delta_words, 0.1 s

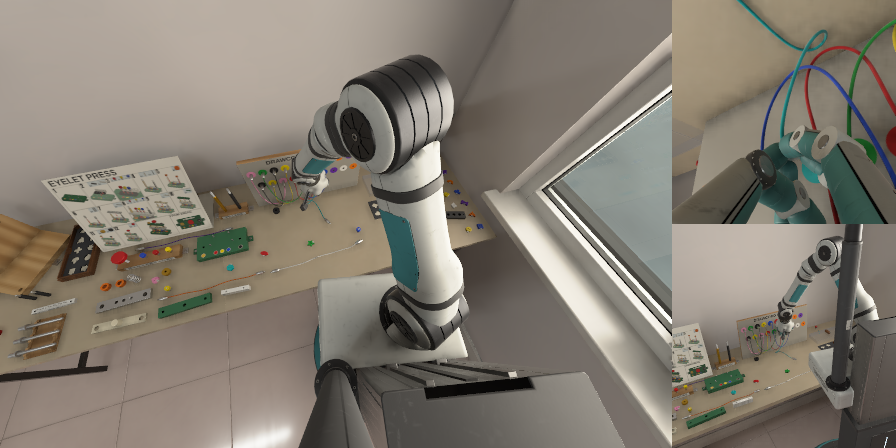R -73 697 556, 6 88 48, -33 -44 84, 31, tips 0 28 100, 5 1 143, 12 17 147, -11 19 145, -6 1 143. Base. Camera 837, 0 88 48, 100 0 0

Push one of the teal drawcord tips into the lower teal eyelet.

R left 2 down 5 away 12 tipaway 0 close 1t500500500i488501493m500500500r500498501l514501491 B500500500
